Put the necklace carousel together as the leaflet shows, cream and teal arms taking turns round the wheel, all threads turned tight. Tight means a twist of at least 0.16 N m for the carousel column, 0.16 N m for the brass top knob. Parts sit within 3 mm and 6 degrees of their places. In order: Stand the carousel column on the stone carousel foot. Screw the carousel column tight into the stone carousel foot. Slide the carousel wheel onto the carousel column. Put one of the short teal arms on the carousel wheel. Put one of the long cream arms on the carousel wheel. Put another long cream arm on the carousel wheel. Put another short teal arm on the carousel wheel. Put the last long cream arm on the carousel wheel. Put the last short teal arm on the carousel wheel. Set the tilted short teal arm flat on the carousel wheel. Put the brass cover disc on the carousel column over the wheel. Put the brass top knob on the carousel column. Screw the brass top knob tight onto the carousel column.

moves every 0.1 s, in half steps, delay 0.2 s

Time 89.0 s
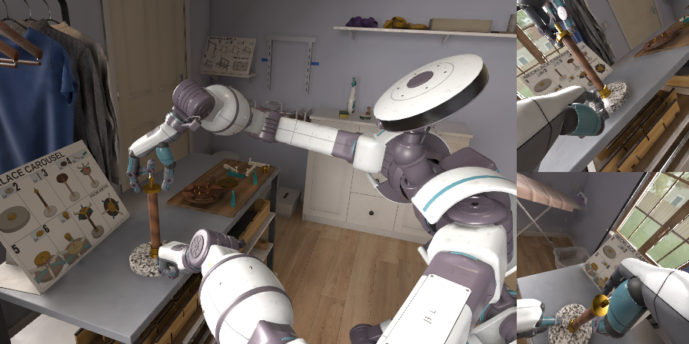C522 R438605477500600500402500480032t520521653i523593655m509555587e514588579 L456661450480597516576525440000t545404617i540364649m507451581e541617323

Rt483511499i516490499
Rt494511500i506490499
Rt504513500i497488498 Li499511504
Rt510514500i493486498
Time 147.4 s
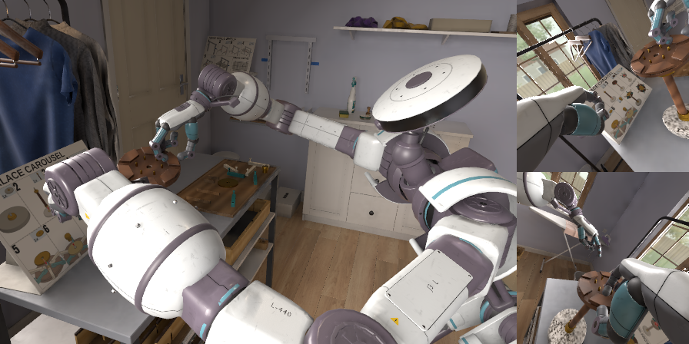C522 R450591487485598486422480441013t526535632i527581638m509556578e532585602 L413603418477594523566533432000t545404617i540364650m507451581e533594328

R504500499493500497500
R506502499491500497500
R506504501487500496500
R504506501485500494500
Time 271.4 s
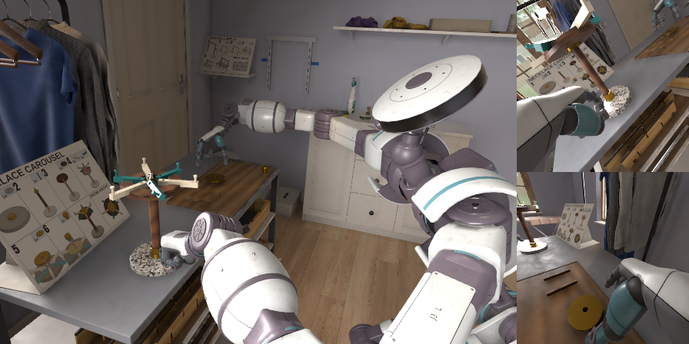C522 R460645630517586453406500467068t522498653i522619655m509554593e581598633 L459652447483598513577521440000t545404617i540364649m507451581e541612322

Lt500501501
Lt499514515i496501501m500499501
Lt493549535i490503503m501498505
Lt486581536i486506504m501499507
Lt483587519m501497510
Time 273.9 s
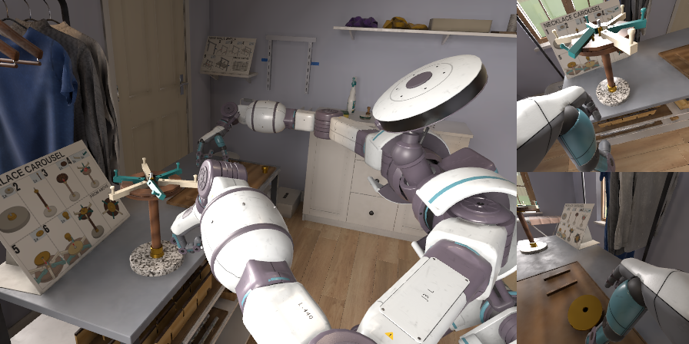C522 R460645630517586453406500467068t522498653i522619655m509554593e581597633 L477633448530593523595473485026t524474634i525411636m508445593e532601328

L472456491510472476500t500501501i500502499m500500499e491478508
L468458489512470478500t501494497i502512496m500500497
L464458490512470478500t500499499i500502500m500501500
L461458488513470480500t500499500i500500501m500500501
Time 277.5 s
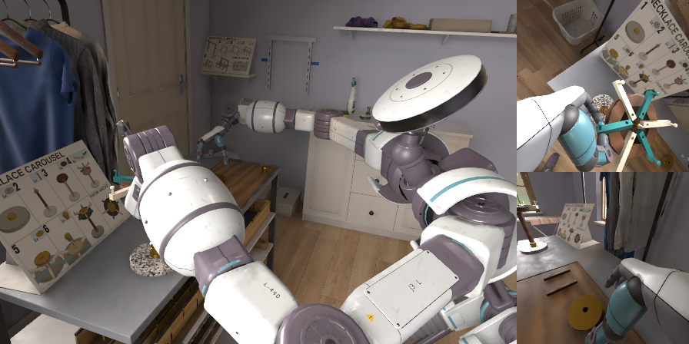C522 R460645630517586453406500467068t522498653i522619655m508554593e581598633 L450603458521541589552419525008t524461632i526421634m508446591e526598335

Lt500498500i501505500
Lt500497500i501505500
Lt500497500i501505500
Lt500497500i500505500
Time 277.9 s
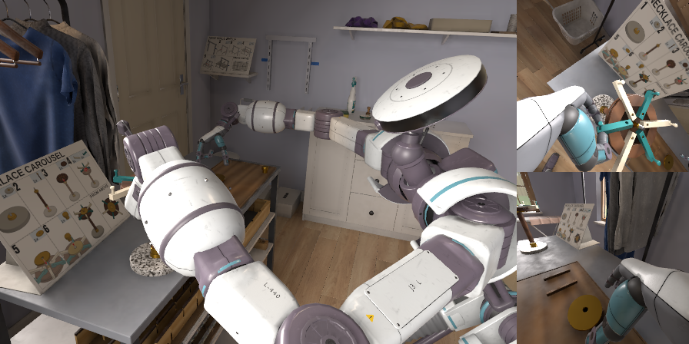C522 R460645630517586453406500467068t522498653i522619655m509554593e581598633 L450603458521541589552419525005t524461633i527425635m508446593e526598335

Lt500500499i500501499
Lt501494497i501505497m500500497
Lt501489495i502510494m500501496
Lt501488495i502511494m500500496
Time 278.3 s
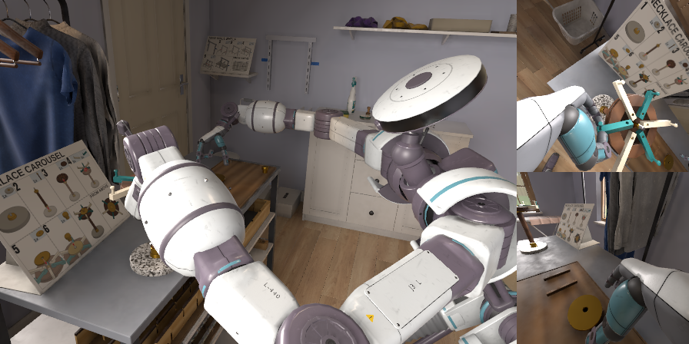C522 R460645630517586453406500467068t522498653i522619655m508554593e581598633 L450603457521541589552419525002t524460633i527428635m508446593e526598335

Lt501487495i502513494m500500496
Lm500500496
Lm500500496
Lm500500496
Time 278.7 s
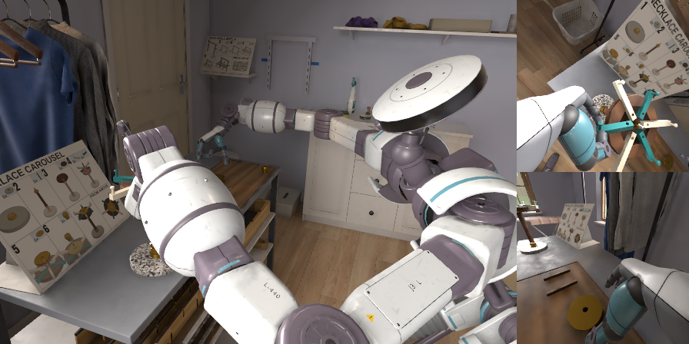C522 R460645630517586453406500467068t522498653i522619655m508554593e581598633 L450603457521541589552419525000t524458632i527428635m508446587e526598335

hold
L500494502498502502500m500500496
L500484502
L500476502493502507500
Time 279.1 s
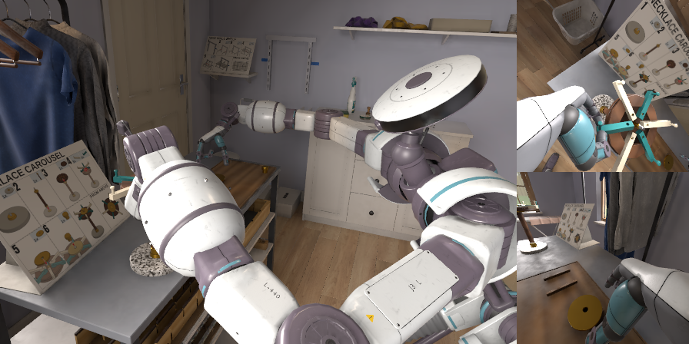C522 R460645630517586453406500467068t522498653i522619655m509554593e581598633 L450603457521541589552419525000t524458633i527429635m508446583e526598335

L500478500487504516500m500499498
L498482500482506523500
L498488500478508526500
L498490500474506529500
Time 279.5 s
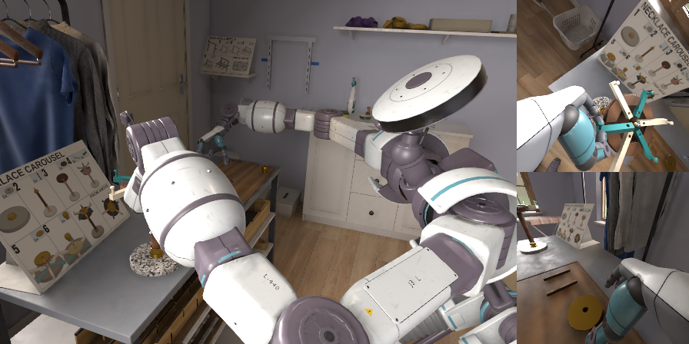C522 R460645630517586453406500467068t522498653i522619655m508554593e581598633 L450599458519548585560425529000t523458633i527429636m508445579e525594336

L500492502473506531500
L501490504473506531500e497464507
L501492504471506529500
L498492502471504529500
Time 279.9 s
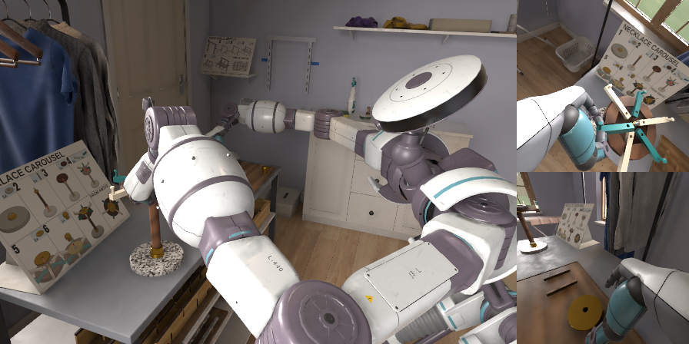C522 R460645630517586453406500467068t522498653i522619655m508554593e581598633 L450598457512565575575445537000t523458633i527429636m508445579e524588337

L501496504470502527500
L501494504470502527500
L501494504470502527500
L501494504472500527500
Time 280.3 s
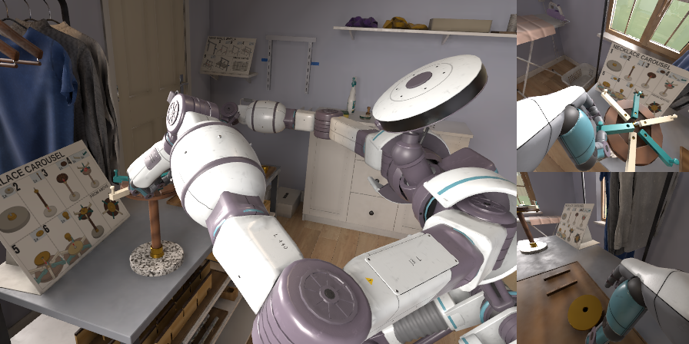C522 R460645630517586453406500467068t522498653i522619655m509554593e581598633 L449597457499580560585469543000t523457633i527429636m508445579e523582340

L501498504472500527500e496470511
L503500504475500522500
L502504502483500517500
L500504500490498510500
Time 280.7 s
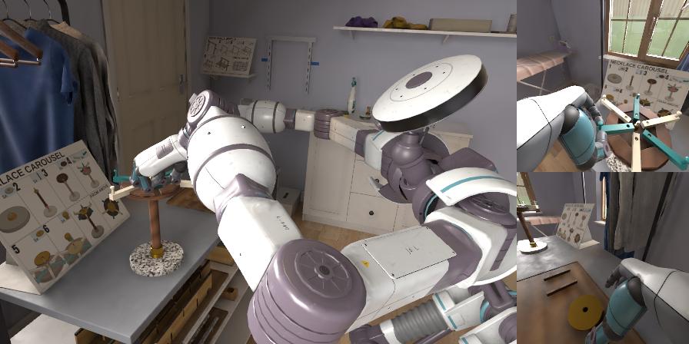C522 R460645630517586453406500467068t522498653i522619655m508554593e581598633 L448597457483589543588495546000t523457633i527429636m508445579e522577342

hold
hold
hold
L500496500502496502500
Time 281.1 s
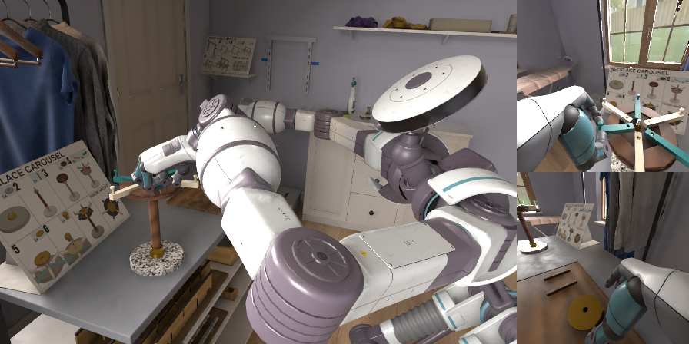C522 R460645630517586453406500467068t522498653i522619655m509554593e581598633 L448597457477590537588503547000t523457633i527429636m508445579e522576343

L500494500502492502500
L500498500500490502500
L500506500500492502500
L500508500t504488495i503513492m500499500
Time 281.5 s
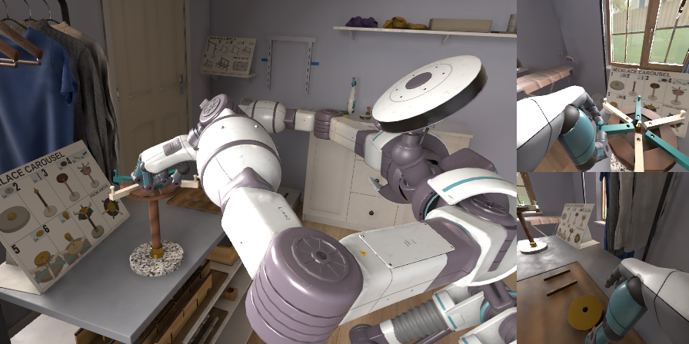C522 R460645630517586453406500467068t522498653i522619655m509554593e581598633 L448597457475590537586503550000t523457633i527429636m508445579e521576344

hold
L500500500
hold
hold
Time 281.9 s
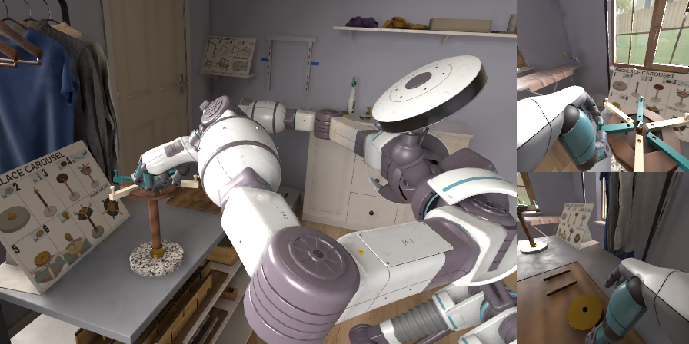C522 R460645630517586453406500467068t522498653i522619655m508554593e581598633 L448598457473589536585504552001t524457633i528429635m508444579e521576344

L500506500498500498500
L500510500498502498500
L502514500
L502516500
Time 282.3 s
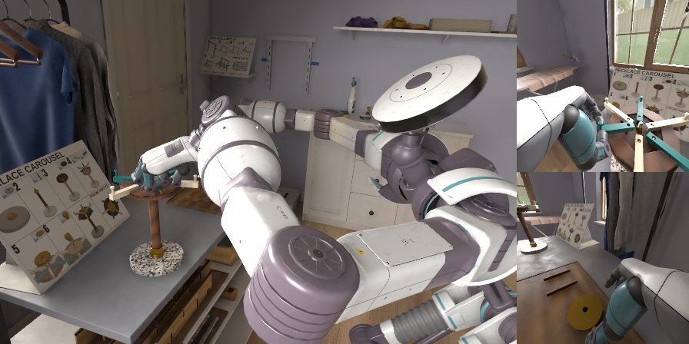C522 R460645630517586453406500467068t522498653i522619655m508554593e581598633 L448598457474590536585504552001t525457633i528429635m508444579e520576344

L502518498509500505500
L502518498515500508500
L501518496517500507500e518524473
L499514496515500508500
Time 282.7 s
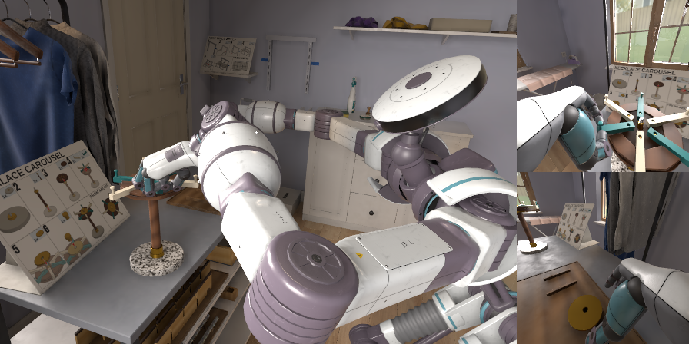C522 R460645630517586452406500467068t522498653i522619655m508554593e581598633 L448602457473588539585504552001t525457633i528429635m508444579e522580341

hold
L500504498
hold
hold
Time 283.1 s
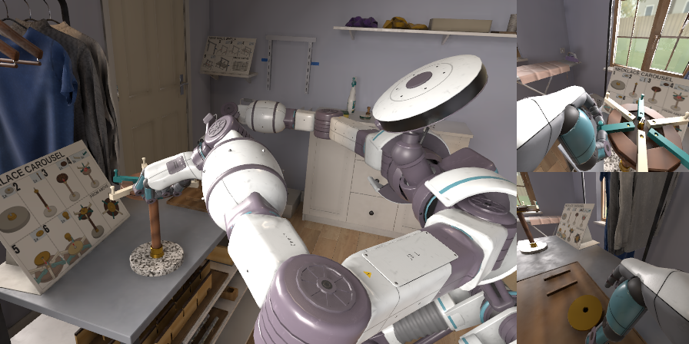C522 R460645630517586453406500467068t522498653i522619655m509554593e581598633 L448604456469583546585503552001t525457633i528429635m508444579e524583338

Lt501494498i500507497
Lt501500500i500501500
Lt500501500i500499500
hold
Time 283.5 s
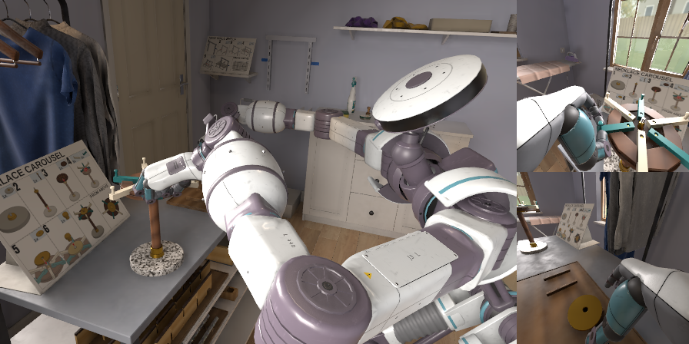C522 R460645630517586453406500467068t522498653i522619655m509554593e581598633 L448604456469583546585503552001t525458633i528428636m508444579e524583338

Lt500501499i500499499
Lt500501500
Lt500505500i500495500m500500501
Lt500509500i498489499m500501506
Lt500509501i498490500m500500507
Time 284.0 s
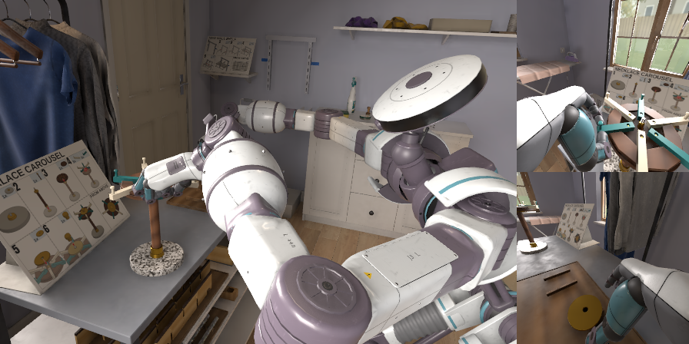C522 R460645630517586453406500467068t522498653i522619655m509554593e581598633 L448604456469583546585503552005t524460633i528426635m508444579e524583338

Lt500504501m500500507
Li499499500m500500507
Lt500499500m500501506
Lm500501505
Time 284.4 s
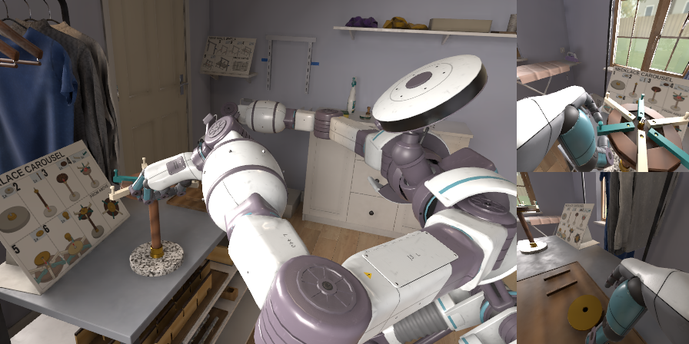C522 R460645630517586453406500467068t522498653i522619655m508554593e581598633 L448604456469583546585503552018t524468634i526416635m508444587e524583338

hold
hold
hold
L505498493
L511496480
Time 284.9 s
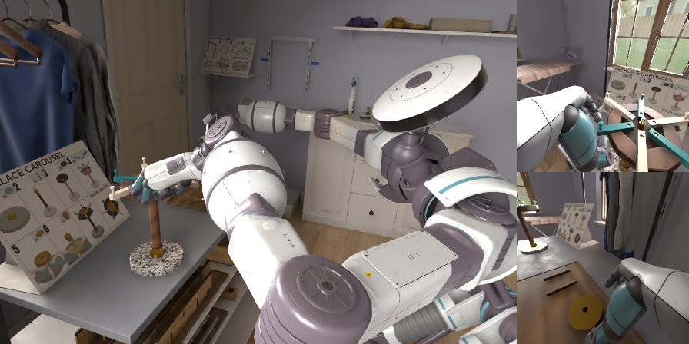C522 R460645630517586453406500467068t522498653i522619655m509554593e581598633 L448604456469583546585503552017t524468633i526416635m508446593e524583338

L517494467
L520492460
L524490451
L530490438e552496449
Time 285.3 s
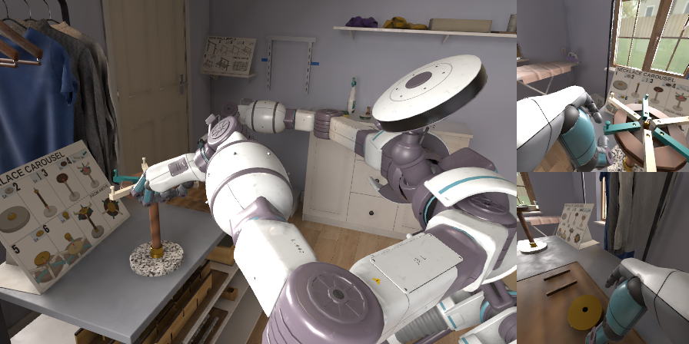C522 R460645630517586452406500467068t522498653i522619655m509554593e581598633 L451603451469583546585503552017t524468633i526416635m508446593e528583333

L530492436
L525494447
L517498467
L506498487
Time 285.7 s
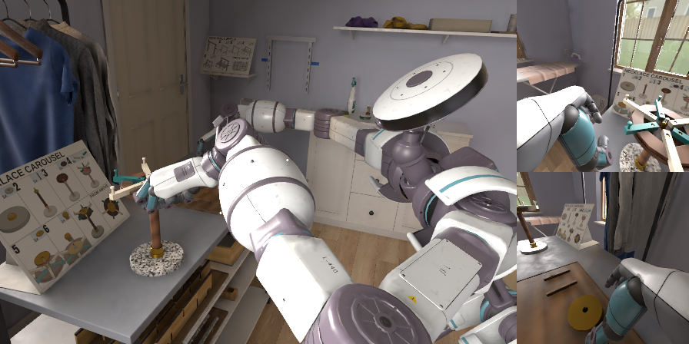C522 R460645630517586452406500467068t522498653i522619655m508554593e581597633 L457601439469583546585503552017t524468633i526416635m508446593e538584324

hold
hold
hold
Li500499501
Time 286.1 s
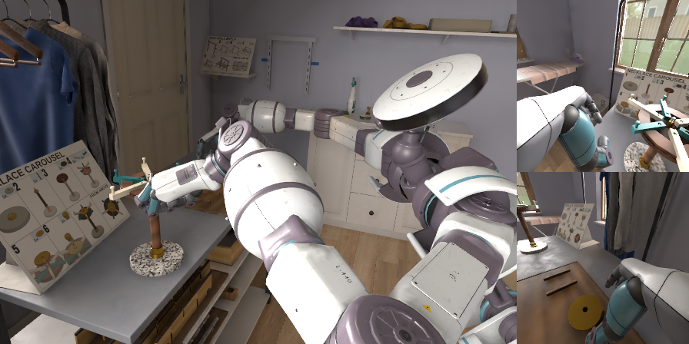C522 R460645630517586452406500467068t522498653i522619655m508554593e581597633 L457601437469583546585503552017t524468633i526416635m508446593e540584322

Lt516492503i500490504m500500507
Lt544471499i500459510m498486538
Lt557449486i505430499m497433561
Lt543433468i508429484m498380533
Lt508433458i510455480m500383490
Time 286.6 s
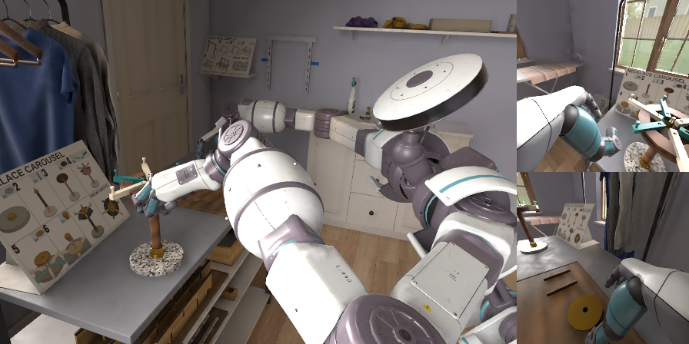C522 R460645630517586453406500467068t522498653i522619655m508554593e581597633 L457601437469583546585503552021t568442634i526373645m506428637e539584322

Lt486452468i508482487
Lt494480481i505491492m501487490
Lt496497499i503500500m500510508
Lt496510512i503512511m500563527
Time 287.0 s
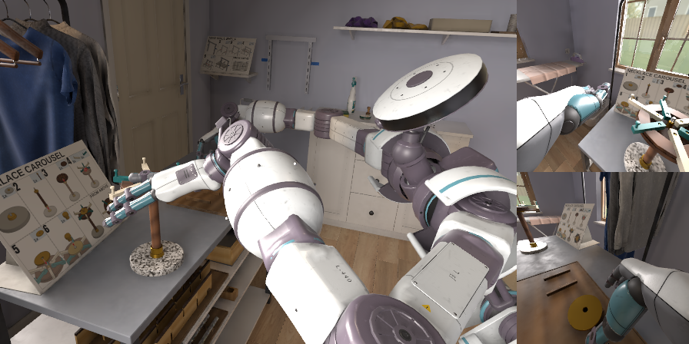C522 R460645630517586453406500467068t522498653i522619655m508554593e581597633 L457601437469583546585503552033t578375591i537327624m506314630e540584322

Lt486518522i502530523m501616498
Lt474524521i502532521m501614446
Lt472519513i501522513m501566430
Lt482511506i500510505
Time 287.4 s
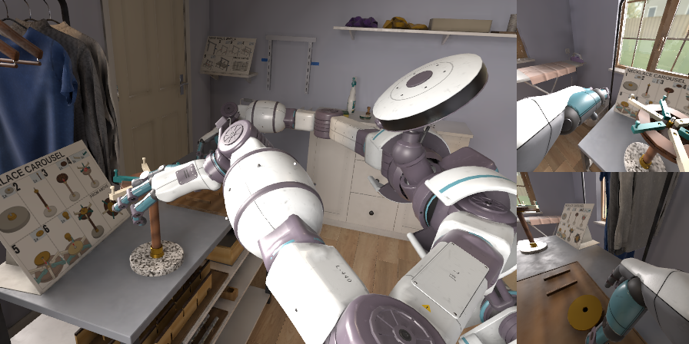C522 R460645630517586453406500467068t522498653i522619655m508554593e581597633 L457601437469583546585503552000t564393613i540353644m507435631e539584322

Lt493505501i500504502
Lt498503502m500500492
L500502500t499502500m500499493
L502510500496506499500m500499495
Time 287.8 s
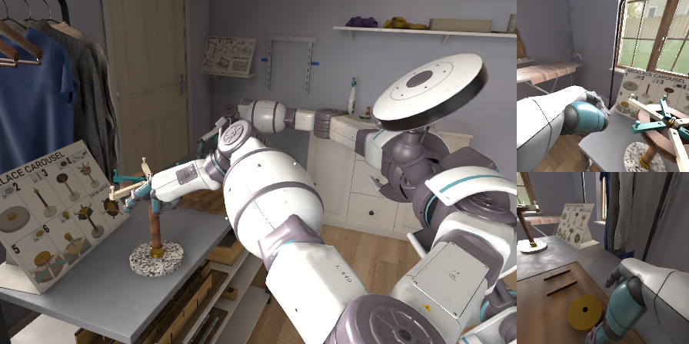C522 R460645630517586453406500467068t522498653i522619655m509554593e581597633 L458601437469583546585503552000t545403618i540364649m508451585e539584322

L506520499492514499500
L508532499489524498500t500500499
L510540498486530498500
L512544498484532499500
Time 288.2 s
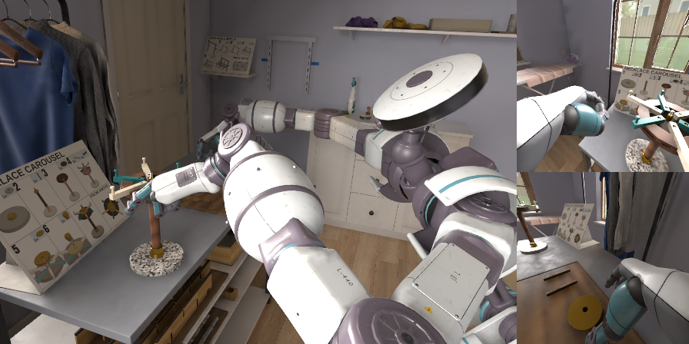C522 R460645630517586452406500467068t522498653i522619655m509554593e581597633 L459604437474586544590504544000t545404617i540364650m508450580e541585321

L514546500484534499500e520510484
L514548502484534501500e520510484
L514546502482534503500e518512485
L514548500482534503500e516516487
